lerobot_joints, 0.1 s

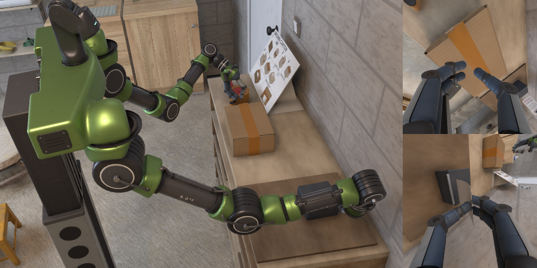R joints 14 47 58 17 -106 -93, 724 -226 194, 10 82 -56, 6 56 83, 0, tips 0 -5 143, 12 7 146, -12 7 146. L joints 37 37 76 61 -98 112, 647 466 191, 22 -26 -94, 62 -71 34, 14, tips 0 16 145, 12 -15 146, -12 -15 146. Torso joints 655. Base. Camera 112 -995 1193, 18 77 -61, 95 -29 -8
{"right_j1.pos": 13.6, "right_j2.pos": 47.0, "right_j3.pos": 57.8, "right_j4.pos": 16.6, "right_j5.pos": -105.7, "right_j6.pos": -92.8, "right_grip.pos": 0, "right_thumb_x.pos": 0.0, "right_thumb_y.pos": -4.6, "right_thumb_z.pos": 143.1, "right_index_x.pos": 11.5, "right_index_y.pos": 6.9, "right_index_z.pos": 146.1, "right_middle_x.pos": -11.5, "right_middle_y.pos": 6.6, "right_middle_z.pos": 146.4, "left_j1.pos": 36.9, "left_j2.pos": 37.2, "left_j3.pos": 75.6, "left_j4.pos": 60.6, "left_j5.pos": -97.7, "left_j6.pos": 111.9, "left_grip.pos": 11, "left_thumb_x.pos": 0.0, "left_thumb_y.pos": 16.0, "left_thumb_z.pos": 145.4, "left_index_x.pos": 11.5, "left_index_y.pos": -14.9, "left_index_z.pos": 146.2, "left_middle_x.pos": -11.5, "left_middle_y.pos": -15.0, "left_middle_z.pos": 146.2, "t1.pos": 654.8, "forward.pos": 0.0, "left.pos": 0.0, "turn_left.pos": 0.0}

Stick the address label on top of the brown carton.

{"right_j1.pos": 8.9, "right_j2.pos": 49.0, "right_j3.pos": 56.7, "right_j4.pos": 16.5, "right_j5.pos": -105.7, "right_j6.pos": -90.8, "right_grip.pos": 0, "right_thumb_x.pos": 0.0, "right_thumb_y.pos": 11.1, "right_thumb_z.pos": 134.5, "right_index_x.pos": 11.5, "right_index_y.pos": -8.0, "right_index_z.pos": 138.5, "right_middle_x.pos": -11.5, "right_middle_y.pos": -10.0, "right_middle_z.pos": 138.3, "left_j1.pos": 36.9, "left_j2.pos": 37.2, "left_j3.pos": 75.5, "left_j4.pos": 60.6, "left_j5.pos": -97.7, "left_j6.pos": 111.8, "left_grip.pos": 11, "left_thumb_x.pos": 0.0, "left_thumb_y.pos": 16.4, "left_thumb_z.pos": 145.6, "left_index_x.pos": 11.5, "left_index_y.pos": -15.2, "left_index_z.pos": 146.3, "left_middle_x.pos": -11.5, "left_middle_y.pos": -14.9, "left_middle_z.pos": 145.8, "t1.pos": 654.9, "forward.pos": 0.1, "left.pos": 0.2, "turn_left.pos": 0.0}
